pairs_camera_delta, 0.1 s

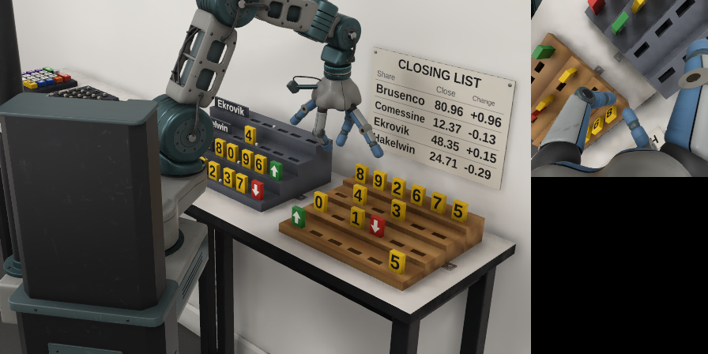R 157 -79 1774, 0 89 46, 71 -33 62, 21, tips 0 -20 157, 124 0 138, 0 20 158, -124 0 138. Base. Camera 764, 1 -91 -41

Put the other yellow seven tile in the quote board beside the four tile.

position x=+43 y=+18 z=-30 rotation rx=-0.4 ry=+0.2 rz=+0.7 grip=+1 thumb thumb_x=+0 thumb_y=+0 thumb_z=+0 index index_x=+0 index_y=+0 index_z=+0 middle middle_x=+0 middle_y=+0 middle_z=+0 | base forward=+0 left=+0 turn_left=+0.0
